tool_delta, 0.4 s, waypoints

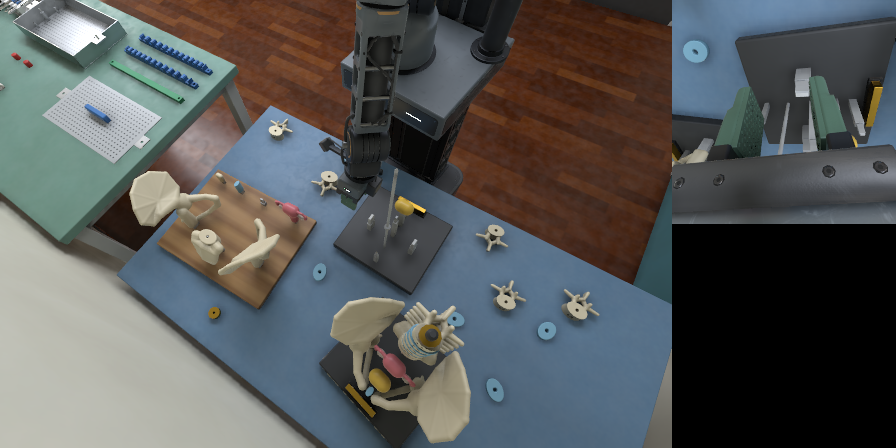R -8 701 384, -14 99 -3, 55 10 83, 41. Base. Camera 868, -7 91 41, 100 7 0

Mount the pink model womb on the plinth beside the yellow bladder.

R634418555513518498500 B500500500
